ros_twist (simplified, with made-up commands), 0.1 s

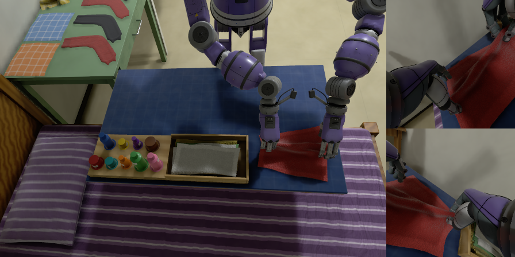R 579 108 62, 4 0 -100, 100 0 4, 1, tips 15 43 122, 18 59 125, 4 60 125, -13 54 122. L 569 293 41, 6 0 -100, -99 10 -6, 75, tips 15 -2 124, 21 -91 125, 4 -93 125, -13 -93 122. Base. Camera 1058 -15 992, -50 -16 -85, -8 99 -13

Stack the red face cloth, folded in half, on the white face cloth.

right_twist: {linear: {x: 0.000, y: 0.000, z: 0.000}, angular: {x: 0.00, y: 0.00, z: 0.00}}
right_gripper: {position: 0.000}
right_thumb: {thumb_x: 0.000, thumb_y: 0.000, thumb_z: 0.000}
right_index: {index_x: 0.000, index_y: 0.000, index_z: 0.000}
right_middle: {middle_x: 0.000, middle_y: 0.000, middle_z: 0.000}
right_ring: {ring_x: 0.000, ring_y: 0.000, ring_z: 0.000}
left_twist: {linear: {x: 0.036, y: -0.003, z: -0.015}, angular: {x: 0.00, y: 0.11, z: 0.00}}
left_gripper: {position: 0.066}
left_thumb: {thumb_x: 0.000, thumb_y: -0.011, thumb_z: -0.002}
left_index: {index_x: 0.000, index_y: 0.019, index_z: -0.002}
left_middle: {middle_x: 0.000, middle_y: 0.015, middle_z: 0.000}
left_ring: {ring_x: 0.000, ring_y: 0.017, ring_z: 0.000}
cmd_vel: {linear: {x: 0.000, y: 0.000}, angular: {z: 0.00}}
